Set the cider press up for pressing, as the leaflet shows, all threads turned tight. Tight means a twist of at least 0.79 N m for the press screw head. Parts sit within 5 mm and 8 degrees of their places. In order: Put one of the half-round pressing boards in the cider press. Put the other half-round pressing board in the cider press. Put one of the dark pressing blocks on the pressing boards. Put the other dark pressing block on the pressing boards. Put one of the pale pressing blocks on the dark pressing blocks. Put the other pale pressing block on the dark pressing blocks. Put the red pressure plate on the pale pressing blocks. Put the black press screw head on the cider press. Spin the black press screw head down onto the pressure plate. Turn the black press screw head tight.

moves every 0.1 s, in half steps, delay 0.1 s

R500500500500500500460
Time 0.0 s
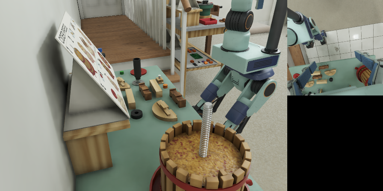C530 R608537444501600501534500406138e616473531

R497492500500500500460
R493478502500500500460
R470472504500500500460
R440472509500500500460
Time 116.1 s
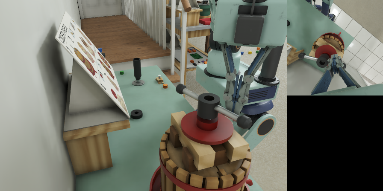C530 R534556333500600501590500457000e546494419

R427502490
R430502516
R433504537
R449502559
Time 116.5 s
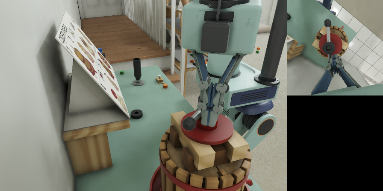C530 R521556329501600500590499457000e541501413

R473500571
R501500572
R526500568e518452568
R548500558
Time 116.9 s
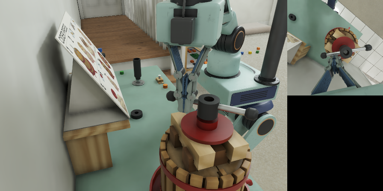C530 R515557342500600499590499457000e540492427

R562500538
R575500512
R574500488
R564502463
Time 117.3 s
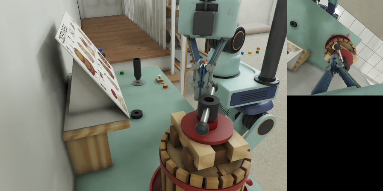C530 R526557350499600499590500457000e547484436

R550504445
R526504433
R502502428
R475502431
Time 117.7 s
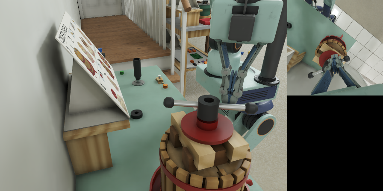C530 R536557340500600501590501457000e547489427

R453504441
R435504465
R428502488
R427502514
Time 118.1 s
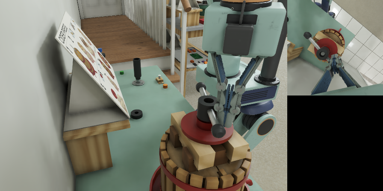C530 R528557329501600501590500457000e543499414

R435502536
R449502556
R469500569
R498500575
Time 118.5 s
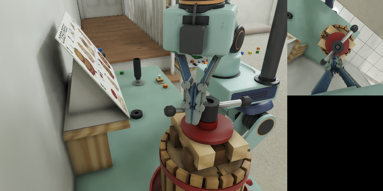C530 R515558334501600500590499457000e538498419

R519498570e515452568
R518484547
R508468518
R505462494
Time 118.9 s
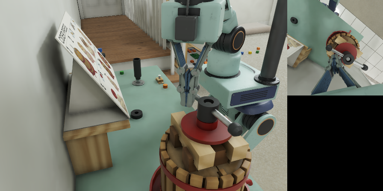C530 R516557348500600499590500457000e541488432

R505462485
R502478489
hold
hold
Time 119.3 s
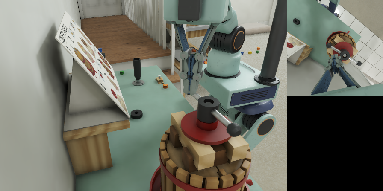C530 R517549346500600500590500457000e541489430

hold
hold
R507498495500500500540
R515498489500498500540
R522500484500498500540
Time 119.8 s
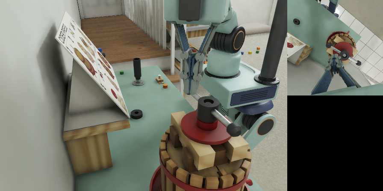C530 R518549345500600500590500457000e541490429

R522502484500498500540
R520500483500498500540
R519502484500498500540
R517510486500500500528
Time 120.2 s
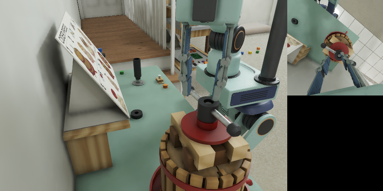C530 R522549342500600500591500459050e542491426

R513518491500504500500
R508534494500508500500
R503544497500514500500
R500532500498536499500
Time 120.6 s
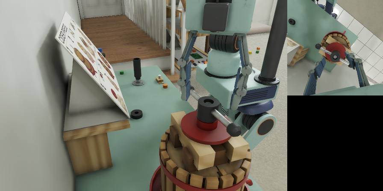C530 R525554340500600500590500456078e543491425

R499512502498558499500
R500502500497576500500
R500500500500588500500
R502500501500596500500
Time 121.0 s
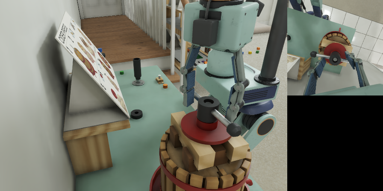C530 R525558339500600500565500424078e545490425

R502500501498594499500
R502500501498588499500
R501500498500582500500
R501498498499568502500
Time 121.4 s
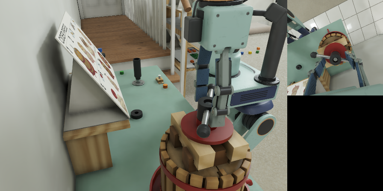C530 R525558340501600500500500400078e548489424

R501498498499552502500
R500498500500536500500
R500498500500524500500
hold
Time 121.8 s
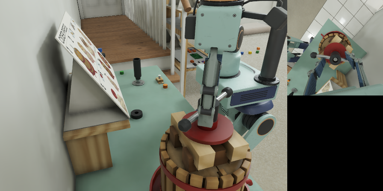C530 R525558340500600500462500407079e550489424

hold
R500498500500498500511
R501490498500486500500
R500464500500480500500e493504499
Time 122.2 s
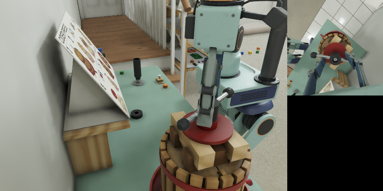C530 R525558340500600500462500408079e550489424

R500438503500482500500e493504499
R504422514500484500500
R512418526502486501500
R517430544500492500500
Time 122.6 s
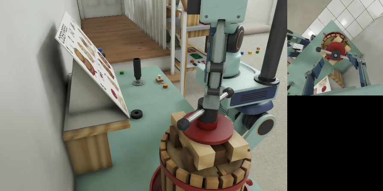C530 R526546341500600500476500403090e550489424

R524446555501496498500
R521460555
R519472543
R512484529
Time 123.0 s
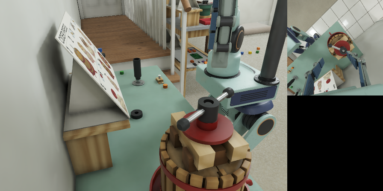C530 R530533351500600500480500402090e555483433

R508490518
R503496508
hold
hold
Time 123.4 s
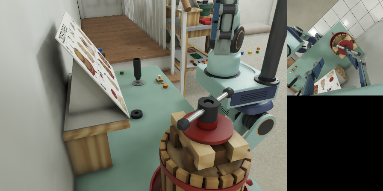C530 R532530356500600500480500402090e557480437

R498500499
hold
hold
hold
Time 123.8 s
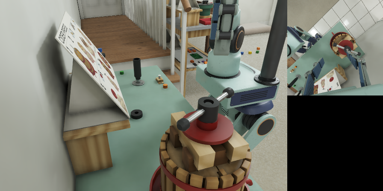C530 R532530356500600500480500402090e557481437

hold
hold
hold
hold
